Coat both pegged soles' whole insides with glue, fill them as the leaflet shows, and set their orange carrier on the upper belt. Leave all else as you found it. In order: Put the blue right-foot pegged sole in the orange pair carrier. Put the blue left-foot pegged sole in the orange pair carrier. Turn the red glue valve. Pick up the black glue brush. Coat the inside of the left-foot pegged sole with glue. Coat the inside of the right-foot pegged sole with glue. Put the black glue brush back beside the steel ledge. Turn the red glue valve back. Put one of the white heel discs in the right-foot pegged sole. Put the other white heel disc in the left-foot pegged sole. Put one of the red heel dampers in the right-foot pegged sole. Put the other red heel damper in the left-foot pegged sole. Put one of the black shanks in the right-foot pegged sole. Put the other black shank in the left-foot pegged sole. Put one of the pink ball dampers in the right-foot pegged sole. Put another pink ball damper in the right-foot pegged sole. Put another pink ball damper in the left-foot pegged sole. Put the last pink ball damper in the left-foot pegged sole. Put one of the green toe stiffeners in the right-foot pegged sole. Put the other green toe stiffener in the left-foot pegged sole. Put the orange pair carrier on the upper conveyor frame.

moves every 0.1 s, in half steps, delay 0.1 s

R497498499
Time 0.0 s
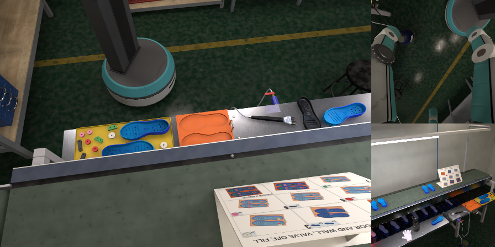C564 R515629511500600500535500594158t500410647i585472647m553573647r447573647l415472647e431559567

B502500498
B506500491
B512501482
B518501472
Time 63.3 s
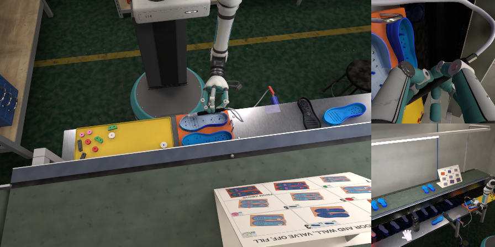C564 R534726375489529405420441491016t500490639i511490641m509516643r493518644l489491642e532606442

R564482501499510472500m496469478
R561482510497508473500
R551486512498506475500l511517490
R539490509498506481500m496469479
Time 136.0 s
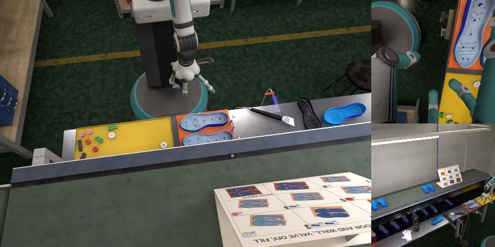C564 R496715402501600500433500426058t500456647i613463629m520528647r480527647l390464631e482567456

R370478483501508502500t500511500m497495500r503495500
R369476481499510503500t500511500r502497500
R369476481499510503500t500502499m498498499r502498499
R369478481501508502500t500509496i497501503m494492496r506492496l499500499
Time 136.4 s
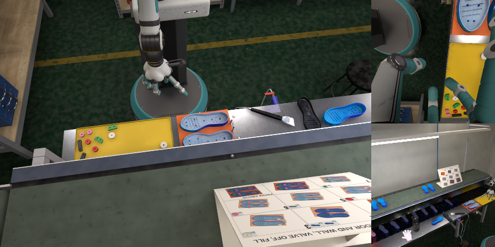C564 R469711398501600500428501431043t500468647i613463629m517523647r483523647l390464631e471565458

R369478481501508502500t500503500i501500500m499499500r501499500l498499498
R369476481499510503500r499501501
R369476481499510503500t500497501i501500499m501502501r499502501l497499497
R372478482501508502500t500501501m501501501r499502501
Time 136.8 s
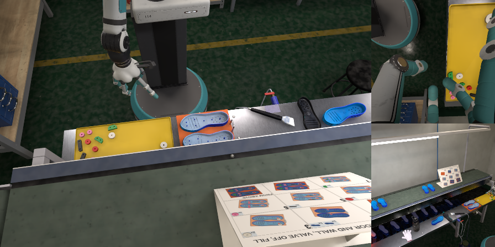C564 R441706394501600499423501436038t500471646i612464630m515521646r485521646l389464631e461566458

R390480483501506502500r499501500
R413484486502506504500i502499498m501501500l497499497
R449490494t500501500
R482496499
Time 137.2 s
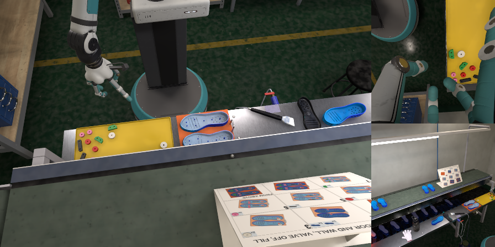C564 R423703391501600500421501439039t500472647i612464630m516522647r484522646l389464631e454568456

R498498501498500501500i501500499
hold
hold
hold
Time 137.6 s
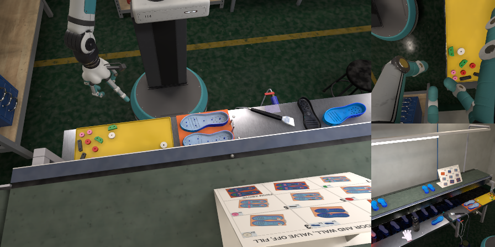C564 R422703391500600500421500439039t500473647i611464631m516522646r484522646l388463630e454568456

Ri502499498
R503498501
R503500501
Ri500500499
hold
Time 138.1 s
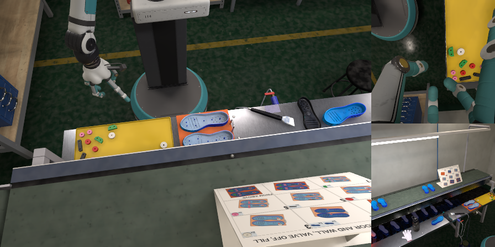C564 R422703391500600500421500439039t500473647i613463629m516522646r484522646l388463630e454569456

hold
B503499500
Ri500500501 B512497500
B524494499
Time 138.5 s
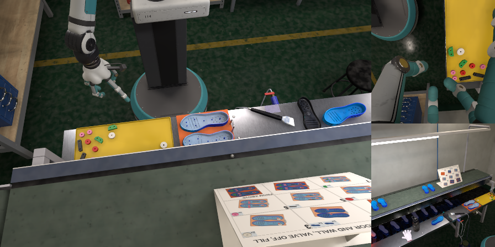C564 R422703389500600500421500439039t500473647i613463629m516522646r484522646l388463630e453569454

Ri500500501 B534491499
B537490499
R499500498 B533491499
Ri501500499 B522494499
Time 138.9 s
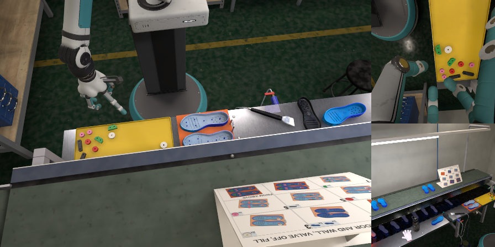C564 R420703373500600500421500439039t500473647i611464630m516522646r484522646l388463630e451569439

B509498500
hold
Ri502499498
hold
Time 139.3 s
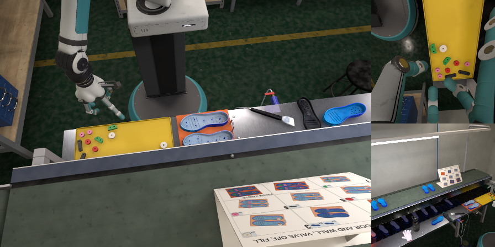C564 R420703372500600500421500439039t500473647i611464631m516522646r484522646l388463630e451568437

hold
hold
hold
hold
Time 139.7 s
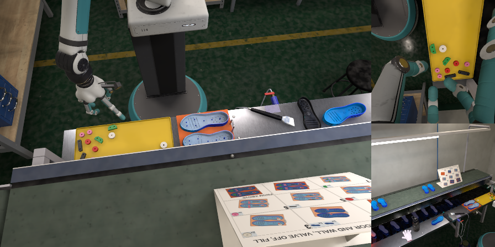C564 R420703371500600500421500439039t500473647i613463629m516522646r484522646l388463630e451569437

R501526497500512500500
R500560491500528500500
R501588487500540500500
R500604485500548500500
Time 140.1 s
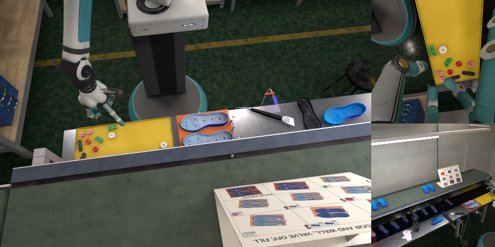C564 R420712370500600500413500451039t500473647i613463629m516522646r484522646l388463630e449571432

R502612484498550501500
R503610486498550501500
R501592488498544501500
R502570490498532501500
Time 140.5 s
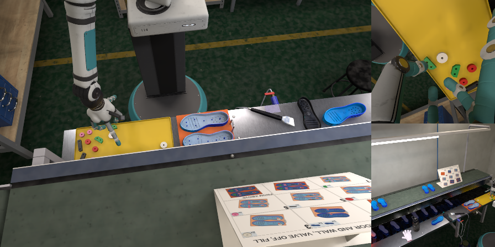C564 R420738366500600501401500489039t500473647i613463629m516522646r484522646l388463630e442588414

R502538495498518501500
hold
hold
hold
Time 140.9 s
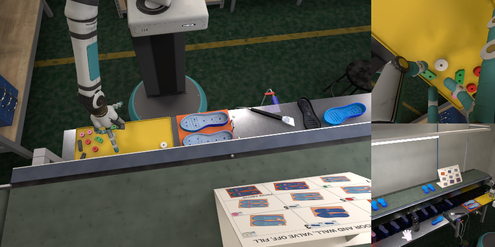C564 R420743365500600500400500497039t500473647i613463629m516522646r484522646l388463630e441591411

R493514494
R489530485
R488546483
R490550487
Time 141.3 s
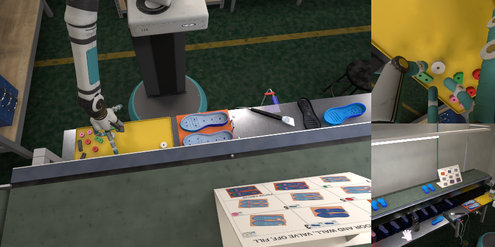C564 R419747363500600500400500497039t500473647i613463629m516522646r484522646l388463630e440595409

R493538494
R497520499t500502500m499499500r501499500l499500499
R501506502t500506500m497496500r503497500
hold
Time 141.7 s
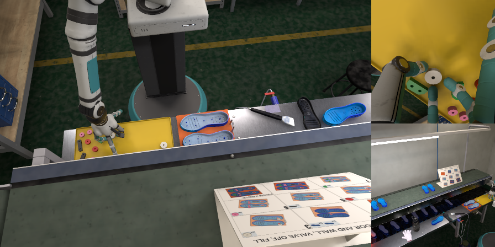C564 R418754361500600500400500497036t500475647i613463629m515521646r485521646l389464630e438602405

Rt500505500m497496500r503496500
Rt500503500m497496500r503496500
Rt500503499i499500501m499498499r501498499l499500499
R501498502t500505497i497501503m498497498r501498498l502500501
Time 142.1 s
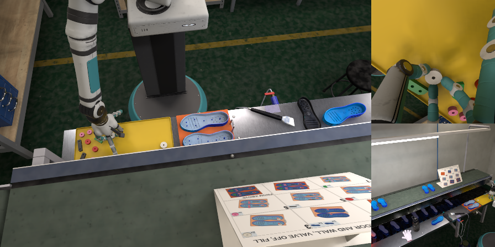C564 R418754361500600500400500497027t500479647i613463629m513518647r487518647l389464631e438602405

R501478502i495502505l503501503
R508450503t500505498i494502505r502497499l503501503
R532426508t500504499i495502504m498496499l502501502
R562420512500502500500i496501503
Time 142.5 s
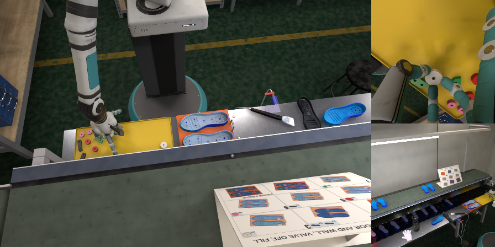C564 R420745362500600500400500497026t500480646i606465635m513518646r487518646l394466635e441594409

R592444516500504500500i495502504
R616476521
R625494522500502500500
R627498521500504500500
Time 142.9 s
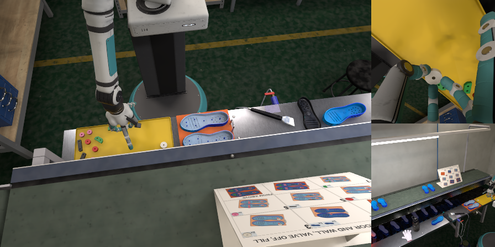C564 R443738366499600500400499499026t500480647i602467639m513518647r487518646l395466636e455585412

R626498523
R626498523501502497500
R625500522501502497500
R625500522499504498500
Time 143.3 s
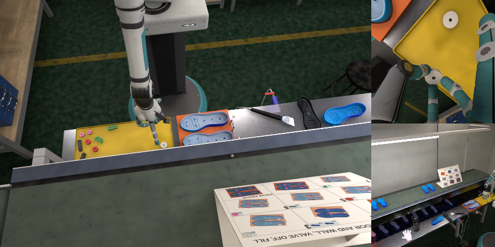C564 R471738370499600500400499501026t500480647i601467639m513518647r487518646l395466636e471583413

R625498522499504498500
R625498522
R625500522501502497500
R625500522501504497500m497497498r503498499l501500501
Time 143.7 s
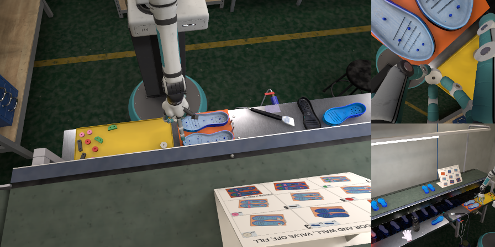C564 R498738375499600500400499503026t500480647i601467639m513518647r487518646l395466636e487583416

R625498522
R625498522499504498500
R624502520
R620506519501502497500
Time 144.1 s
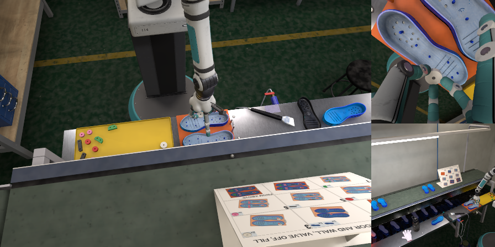C564 R526738380499600499400499506026t500480647i601467639m512518647r488518647l396466637e503585420

R594516516501502497500
R562522512
R528516505
R507504501
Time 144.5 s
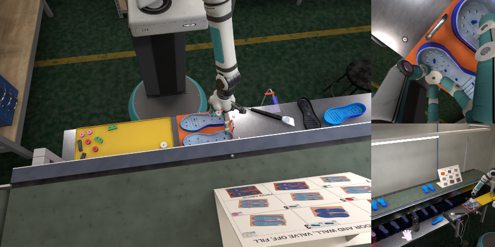C564 R541742382499600500400499507026t500480647i601467639m512518647r488518647l396466637e512590421

hold
hold
hold
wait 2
R496498502
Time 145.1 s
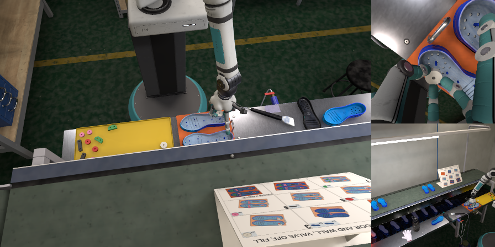C564 R541742382500600500400500507026t500480647i601467639m512518647r488518647l396466637e511590421

hold
hold
hold
R502508490
R506518484
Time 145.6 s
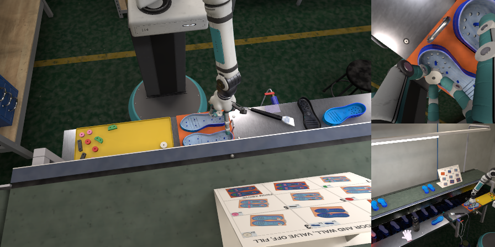C564 R541742382500600500400500507026t500480647i601467639m512518647r488518647l396466637e512590420

R505518487
R501514497
R498510501r502497498
R496508502
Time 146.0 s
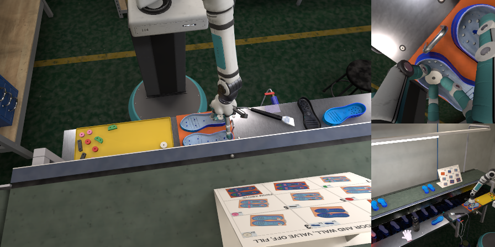C564 R542746379500600500400500507026t500480647i601467639m512518647r488518647l396466637e513593418

R498510501
R499512503
hold
hold
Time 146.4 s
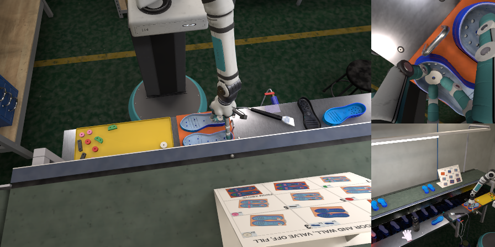C564 R542749380500600500400500507026t500480647i601467639m512518647r488517646l396466637e514595417

hold
R496500502t500502499m499498499r501499500
Rt500501500m500499500r500499500
R498500501t500499500m500501500r500501500
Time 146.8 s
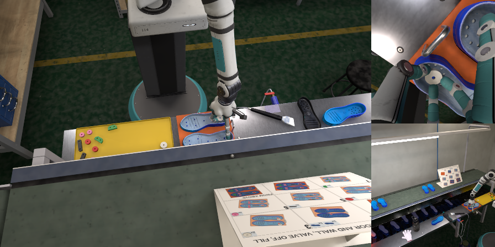C564 R542749380500600500400500507026t500479647i601467639m513517647r488517646l396466637e514596417

Rm500501500r499501500
Rt500499500m500501500r499502500
Rt500498500m501502500r498502500
R499496503t500496500m502503500r497504500
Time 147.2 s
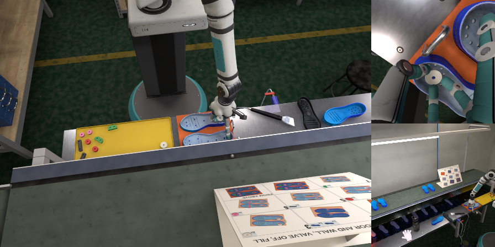C564 R542749379500600500400500507027t500479646i601467639m513519647r488518645l396466637e514596417

R499488503t500497500m500501500r498503501
R496470502t500493501i501500499m502503500r495506501
R496446502t500493501i506498495r496504501l496499496
R492414501500494500500t500496500i509497493r498501501l494498495
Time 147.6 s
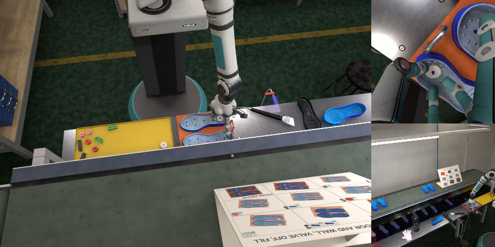C564 R541743380500600500400500507039t500473647i603467638m515522647r484523646l396466637e512591419

R485390500500488500500t500499500i509497493l493498494
R460388498500484500500t500501500i506498495l495498495
R434402498500482500500i503499497l497499497
R404432496500482500500l497499497
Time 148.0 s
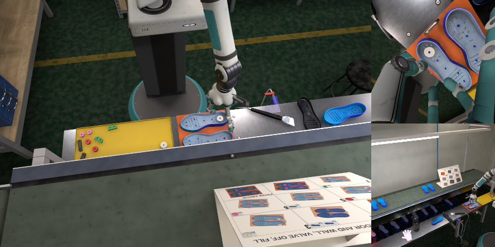C564 R534721379500600499400500496040t500472647i612464630m516523647r484523647l391464632e500576430

R386460493501480502500l497499498
R377476493501480502500i503499497l496499496
R377478493501482502500l498500498
R376478496501482502500l499500499
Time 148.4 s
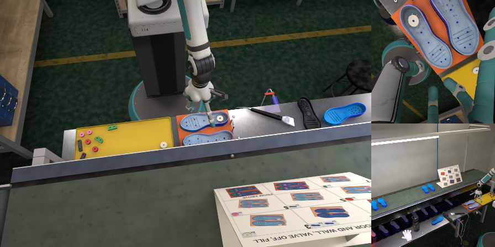C564 R512715378501600499401500483039t500472647i611464631m516523647r484523647l388464630e489570433

R376480496501480502500i502499498
R375480494501480502500
R375480494499482503500
R375480494499482503500
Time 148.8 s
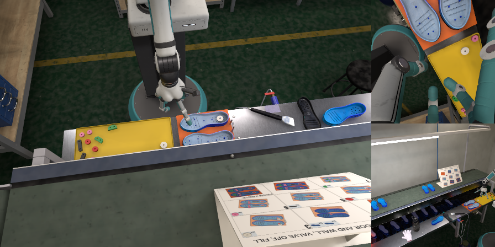C564 R482710376501600500405500468039t500472647i613463629m516523647r484522647l387464629e474566437

R375478494501480502500
R374478492501480502500
R374478492499482503500
R375480494499482503500
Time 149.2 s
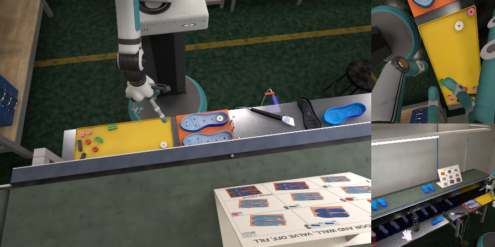C564 R455705374501600500411501455039t500472647i613463629m516523647r484522647l387464629e465565440

R375480494499480503500
R374482492501480502500
R379484492501482502500
R402498495501486502500
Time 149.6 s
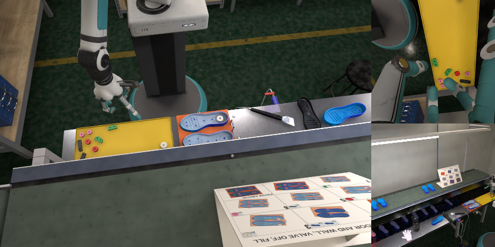C564 R429702372501600500418501442039t500472647i613463629m516523647r484522647l387464629e455566439

R430508496499492503500
R463508496499496503500
hold
hold
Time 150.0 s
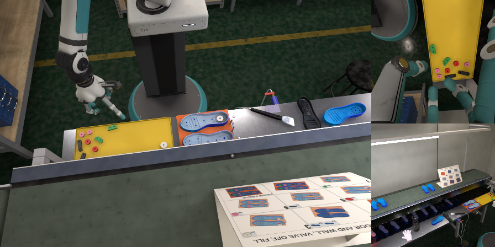C564 R420703372500600500421500439039t500472647i613463629m516523647r484522647l387464629e451568437

hold
hold
R499500503
R502500504
hold
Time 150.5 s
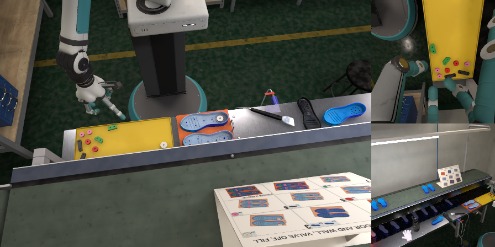C564 R420703372500600500421500439039t500472647i613463629m516523647r484522647l387464629e451568437

R501498502
hold
hold
R525516493500504500500
R555536485500508500500
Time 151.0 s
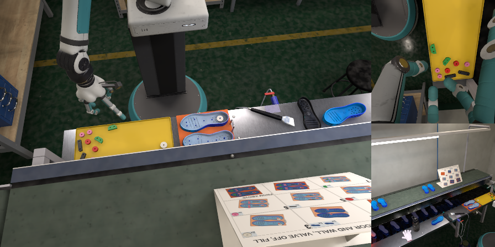C564 R420703372500600500420500439039t500472647i613463629m516523647r484522647l387464629e452568437

R581554475500512500500
R596562469500514500500
R604568468499514498500
R604568468499514498500
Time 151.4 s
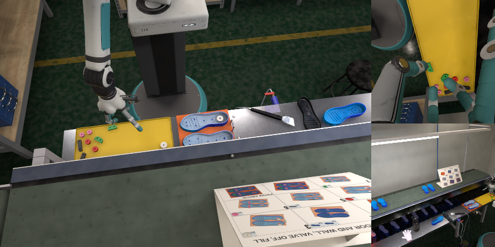C564 R441718365500600500414500448039t500472647i613463629m516523647r484522647l387464629e457574425

R602568468497516499500
R602568468497516499500
R605568469499514498500
R602566468499514498500
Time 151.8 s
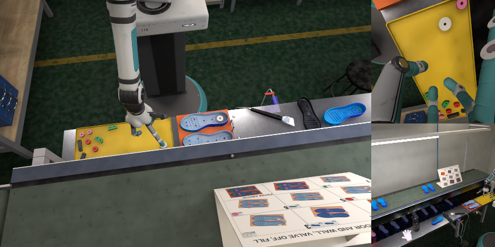C564 R464733358500600501409500458039t500472647i613463629m516523647r484522647l387464629e467584412

R586558473497512499500
R565544480497510499500
R535522489
hold
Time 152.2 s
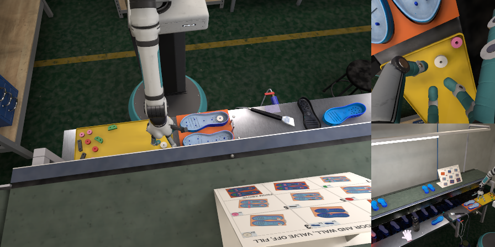C564 R478743353499600500406499465039t500472647i613463629m516523647r484522647l387464629e475592405

R498498501
hold
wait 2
R498498501
hold
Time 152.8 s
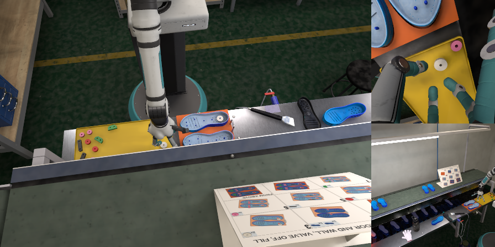C564 R478743353500600500406500465039t500472647i613463629m516523647r484522647l387464629e475592405

R498498501
hold
R498498501
hold
R497506497
R495522489
R493538484
R493550484
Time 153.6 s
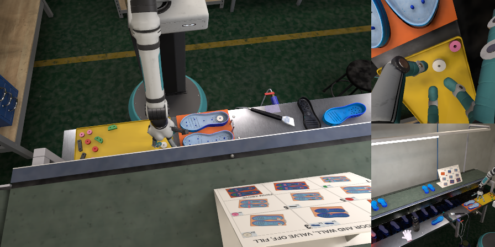C564 R478745352500600500406500465039t500472647i613463629m516523647r484522647l387464629e474594403

R495544489
R498528496
R498512501t500504500m498496500r503496500
R499504503t500506500m497495500r503495500
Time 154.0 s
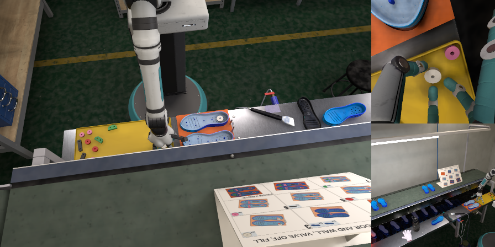C564 R477754349500600500406500465039t500472647i613463629m516523647r484522647l387464629e474602398

R499502503t500506500r503495500
Rt500502499m499498499r501499499
Rt500505498i498501502m497496498r503496498l503501502
Ri495502504m497496498l506502505
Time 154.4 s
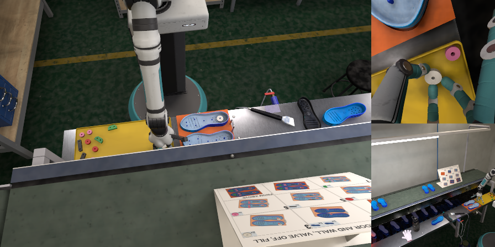C564 R477754349500600500406500465028t500478646i613463629m513518646r487518646l388464629e474602398

R499488503i494502505l506502505
R502466504i494502505l505501504
R515438504i494502505l505501504
R540418506i494502505l505502504
